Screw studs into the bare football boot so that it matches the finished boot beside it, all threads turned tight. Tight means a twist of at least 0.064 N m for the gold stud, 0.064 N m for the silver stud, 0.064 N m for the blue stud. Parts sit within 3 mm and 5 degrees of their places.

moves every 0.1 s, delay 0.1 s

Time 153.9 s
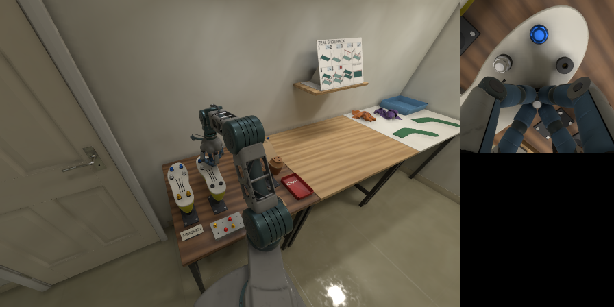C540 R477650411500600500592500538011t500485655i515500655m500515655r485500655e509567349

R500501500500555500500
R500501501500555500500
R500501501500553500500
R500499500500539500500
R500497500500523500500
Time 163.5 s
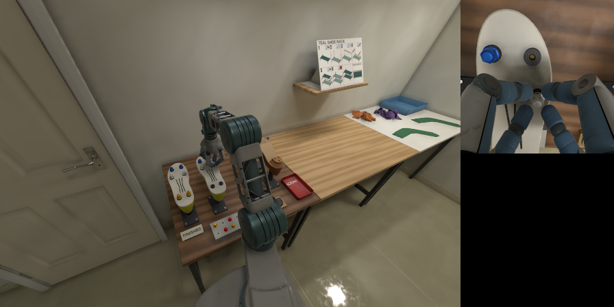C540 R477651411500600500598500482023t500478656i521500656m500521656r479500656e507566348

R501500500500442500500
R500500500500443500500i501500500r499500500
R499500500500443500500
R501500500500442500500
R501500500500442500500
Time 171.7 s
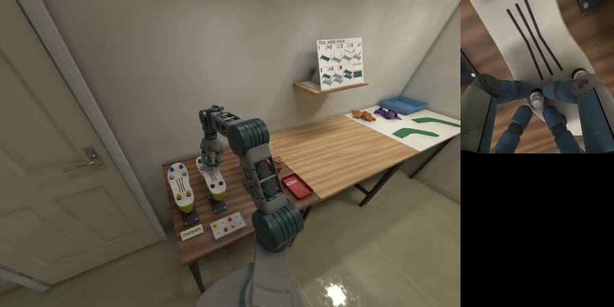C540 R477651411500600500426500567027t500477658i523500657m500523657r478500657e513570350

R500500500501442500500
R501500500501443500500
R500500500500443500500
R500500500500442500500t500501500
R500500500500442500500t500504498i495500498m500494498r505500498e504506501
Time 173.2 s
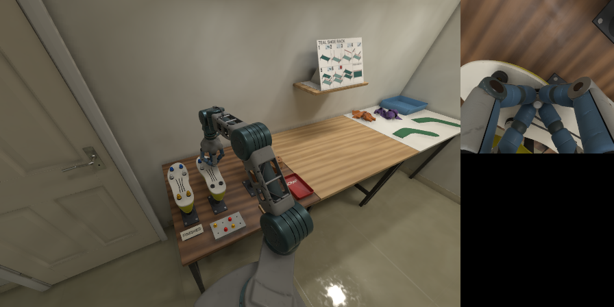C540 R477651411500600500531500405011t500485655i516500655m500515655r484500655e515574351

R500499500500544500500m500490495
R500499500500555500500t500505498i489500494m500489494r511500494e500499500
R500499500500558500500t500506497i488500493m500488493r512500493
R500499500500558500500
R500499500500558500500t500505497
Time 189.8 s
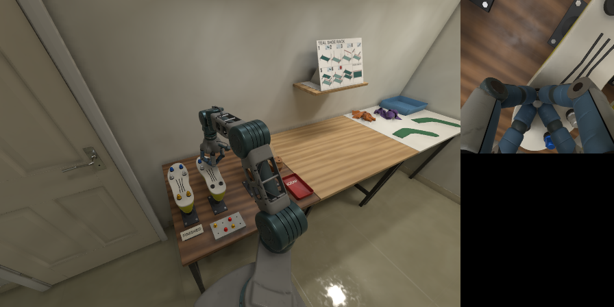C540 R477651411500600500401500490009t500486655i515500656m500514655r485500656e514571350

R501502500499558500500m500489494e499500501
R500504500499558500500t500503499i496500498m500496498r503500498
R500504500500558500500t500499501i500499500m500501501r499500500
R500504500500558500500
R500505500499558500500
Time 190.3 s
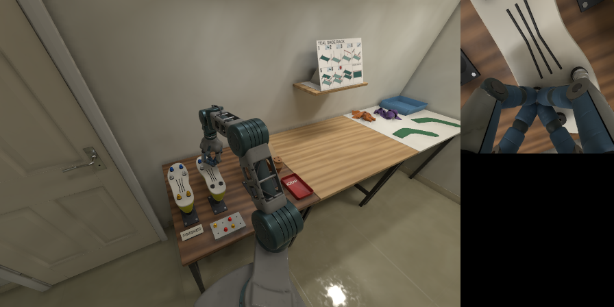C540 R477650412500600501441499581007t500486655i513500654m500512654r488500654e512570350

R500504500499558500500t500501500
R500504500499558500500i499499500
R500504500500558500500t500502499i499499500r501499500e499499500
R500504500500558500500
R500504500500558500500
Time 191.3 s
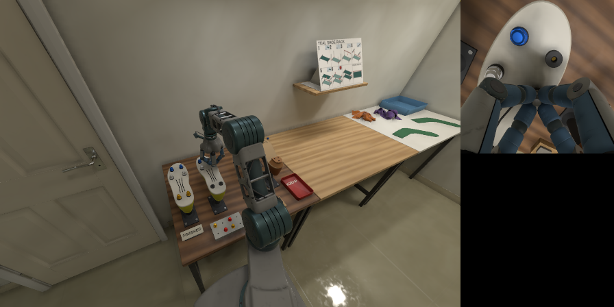C540 R477651411500600500599500512010t500485656i515500656m500514656r485500656e508567349

R500503500500558500500i498499499r504499498
R500503500500550500500t500501499i499499499m500498499r502499499e498500500
R500503500500529500500t500501500i501500500m500499499r500499500
R500503500500511500500t500498500i502500500m500501499r498500500
Rm500501500
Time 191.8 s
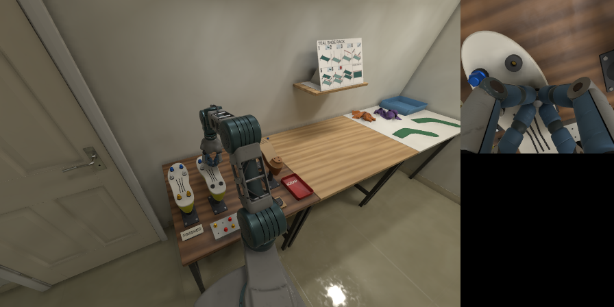C540 R477651411500600500573501431012t500485655i515500655m500516656r484500656e507566348

hold
R500501500
hold
Rt500497500i503500500m500502500r497500500
R500500500500499500500r496500500
R500499500500497500500m500502500r497500500
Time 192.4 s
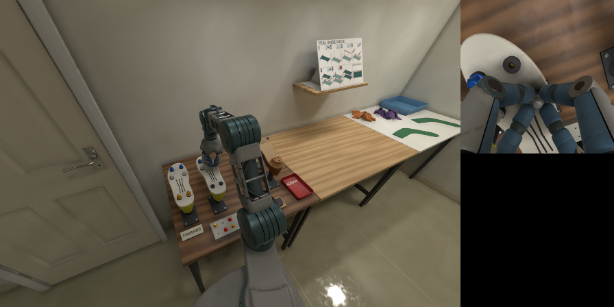C540 R477651411500600500571500430016t500483655i518500656m500518656r482500656e507566348

R500499500500481500500t500497501i503500501m500504500r498500501
R500500500500460500500t500497501i503500501r498500501
R500500500500447500500t500497501m500504500r498500501
R501500500500444500500t500498501i502500501m500502501r498500501
R500500500500443500500i502500501
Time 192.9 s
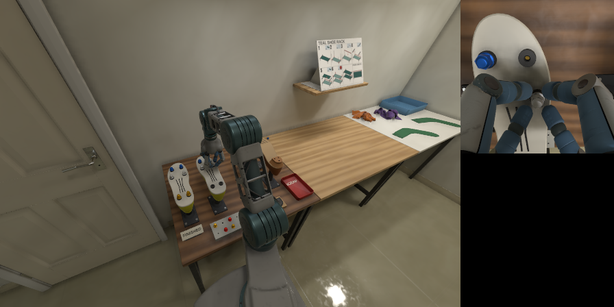C540 R477651411500600500596500471025t500478656i522500656m500522656r478500657e508567348

R500500500500442500500t500499501m500501501
R500500500500442500500
R501500500500442500500
R500500500500443500500e507505502
R500500500500443500500
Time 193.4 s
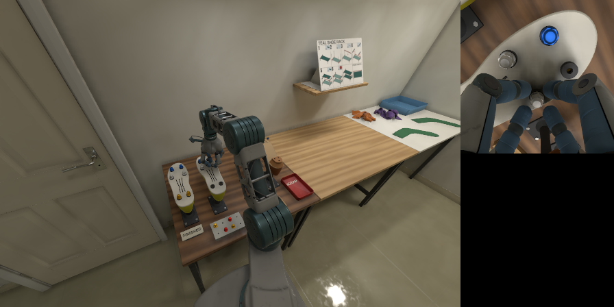C540 R477651411500600500574500567028t500476658i523500657m500524658r477500657e509568349

R500500500500442500500
R500500500500442500500
R500500500500443500500
R500500500500443500500
R500500500500442500500
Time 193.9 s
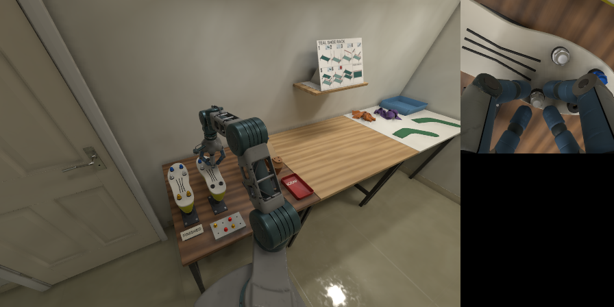C540 R477651411500600500480500598028t500476658i523500657m500524658r477500657e512569350

R500500500500442500500
R500500500500442500500
R500500500500443500500
R500500500500443500500e504505501
R500500500500442500500
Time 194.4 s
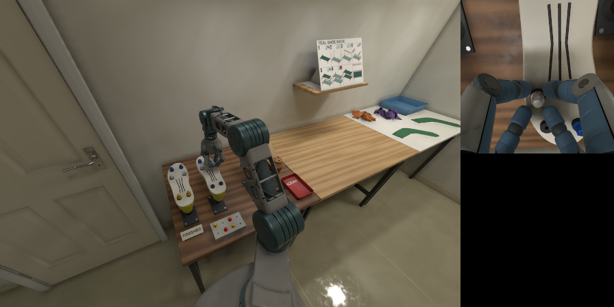C540 R477651411500600500405500533028t500476658i523500657m500524658r477500657e513571350

R500500500500442500500
R499500500501443500500t500503500i497500500m500497500r503500500
R500500499501443500500t500503498i496500498m500495498r504500498
R501500500500442500500t500503500i498500500m500498500r502500500
R501500500500442500500t500503499i496500498m500495498r505500498
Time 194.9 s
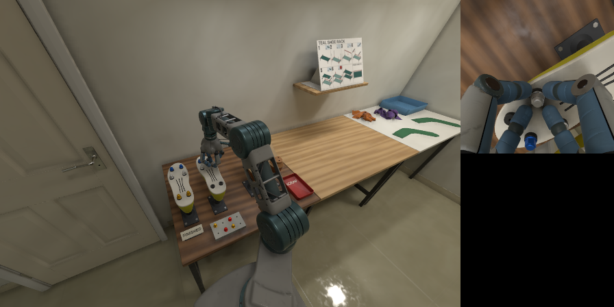C540 R477651411500600500424500435024t500478657i522500657m500522657r479500657e514572350

R499500500500442500500t500507498i490500496m500490496r510500496e503506501
R499500500500443500500t500501500i499500500m500499500r501500500
R500500500500444500500t500503498i496500498m500495498r504500498
R500500500501460500500t500505497i491500496m500490495r509500496
R500500500501481500500t500509495i487500493m500486492r513500493
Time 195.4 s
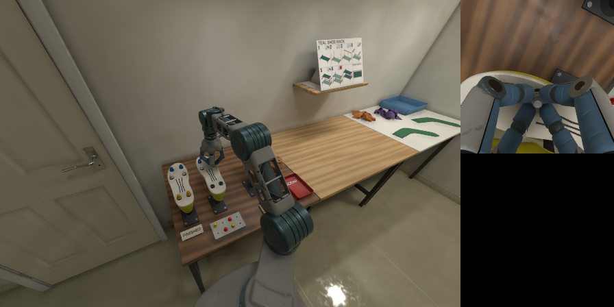C540 R477651411500600500516500401015t500483656i517500655m500517656r484500655e515574351

R501499501500494500500t500507497m500487493r511500494
hold
R501499501500517500500
R501499501500540500500
R500499501500543500500
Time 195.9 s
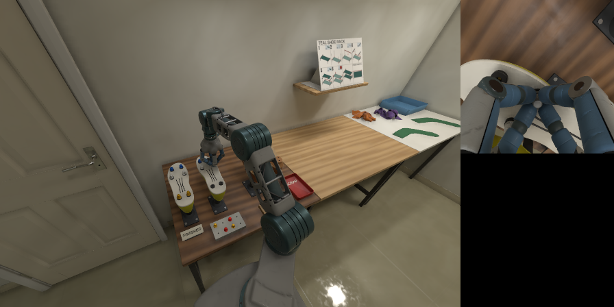C540 R477651411500600500526500403012t500485655i515500654m500515655r486500654e515574351

R500500500500531500500
R500501500500522500500
R500501500500520500500t500504498i492500496m500491495r508500496
R500502500500519500500t500499500i498500499m500499499r502500499
R500502500500520500500t500497501i500500501m500502501r500500501
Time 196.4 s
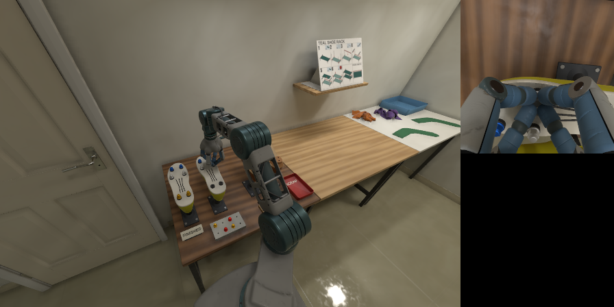C540 R477650411500600500471500404008t500486654i514500654m500513654r487500654e515573351

R500503501500532500500e501502501
R500503501500547500500m500500501
R501503500499555500500t500500501m500499500
R500503500499558500500t500501500r501500499
R500502501499558500500
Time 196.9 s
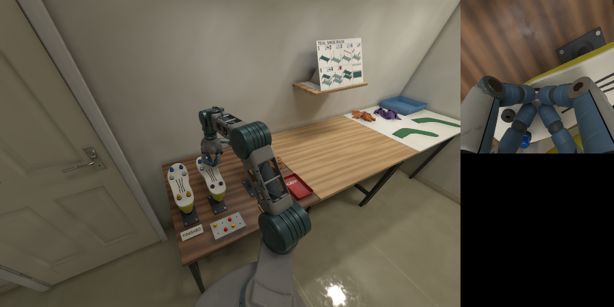C540 R477651411500600500418500442013t500483655i515500655m500515655r485500655e515573351

R500502500500558500500i499500499
R500502500500558500500i497500498m500497498r503500498
R500501500500558500500t500502499i495500497m500496498r504500498
R500501500499558500500t500504499i494500498m500494498r506500498e498500500
R500501500499558500500t500505498i494500498m500492497r506500498
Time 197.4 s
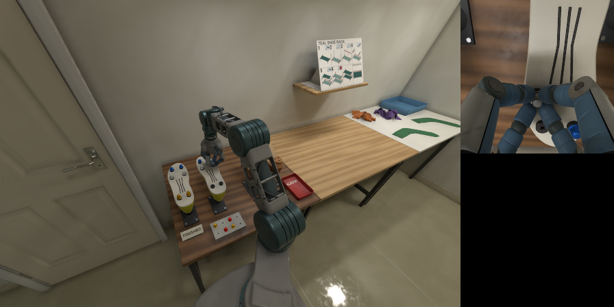C540 R477651411500600500409499541013t500484656i516500655m500516655r485500654e513570350

R500501500500558500500i493500497m500492496r507500497
R500502500500558500500t500505497i490500495m500492495r509500495
R500502499499558500500m500493496
R500502500499558500500t500503499i497500499m500497499r503500499
R499503500500558500500t500501500i500499500m500501501r498500501e498499500
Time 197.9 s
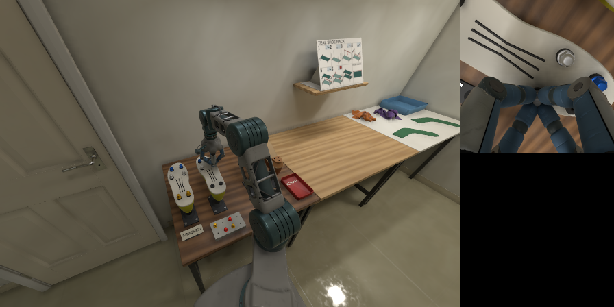C540 R477650411500600500489500599009t500485655i514500654m500513654r488500653e511569350

R500503500500558500500
R500504500499558500500
R499504500499558500500
R499503500500558500500m500499500r501500500
R500503500500558500500t500501500m500497499
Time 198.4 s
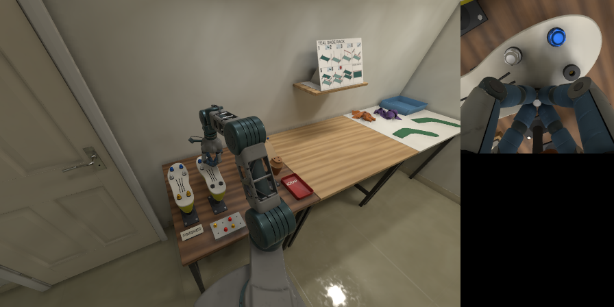C540 R477650411500600500580500559011t500485655i515500655m500515655r485500655e510568350

R500502500500558500500
R499502500500558500500
R499502500500558500500r504500498
R500502500500556500500i498500499e497500500
R500502500500540500500t500501499i499500499m500498499r501500499
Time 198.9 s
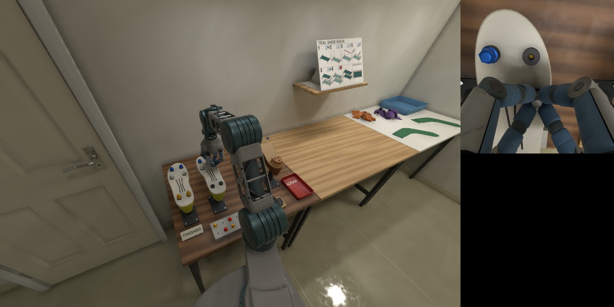C540 R477651411499600500592501461013t500484656i515500655m500516655r485500655e507566348

R500501501500519500500t500499500i501500500m500500499r499500500
hold
R499501501500501500500
Rm500499500
Rm500499500r501500500
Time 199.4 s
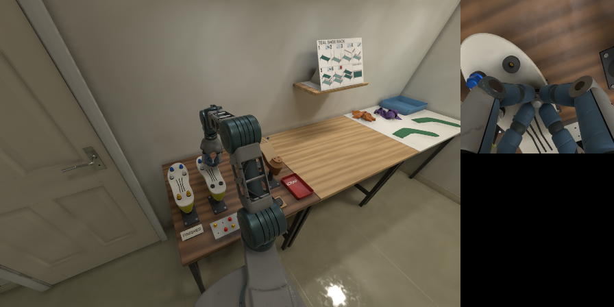C540 R477651411500600500571500430014t500483656i517500655m500516655r483500655e507566348

hold
R500500500500499500500t500497500i503500500m500503500r497500500
R500500500500498500500i504500500
R500500500500490500500i503500500m500503500
R500500500500470500500t500498501i502500501m500503501r498500501
R500500500500453500500t500497501i502500501m500503501r498500501
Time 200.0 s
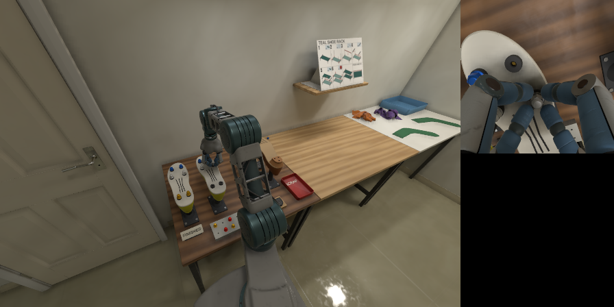C540 R477651411500600500579501438020t500480656i520500655m500519655r480500656e507566348

R500500500500445500500t500497501i503500502m500503502r497500502
R500500500500443500500m500503501
R500500500500442500500i502500501m500502501r498500501
R501500500500443500500t500499500
R500500500500443500500r499500500
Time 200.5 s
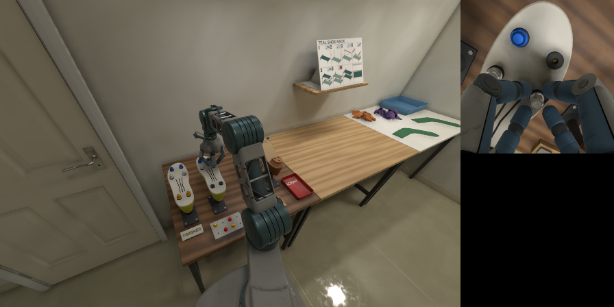C540 R477651411500600500595500532027t500477657i523500657m500523657r477500657e509567349

R500500500500442500500
R500500500500442500500m500501500e507504502
R500500500500443500500
R501500500500443500500
R500500500500442500500
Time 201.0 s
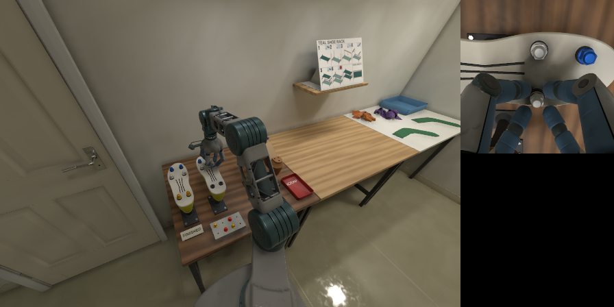C540 R477651411500600500521500598028t500476657i523500657m500524657r476500657e511569350

R500500500500442500500
R500500500500443500500
R500500500500443500500
R500500500500442500500
R500500500500442500500
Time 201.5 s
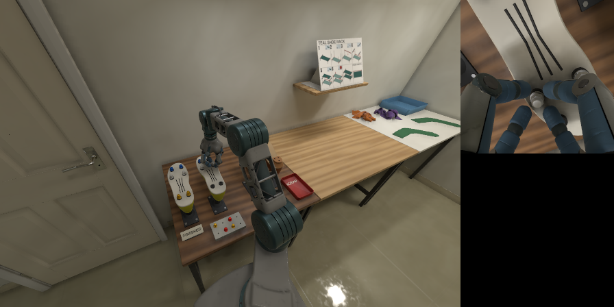C540 R477651411500600500427500568028t500476657i523500657m500524657r476500657e512570350

R500500500500443500500e505505501
R499500500500443500500
R501500500500442500500
R500500500500442500500
R499500499500442500500i499500500m500499500r501500500
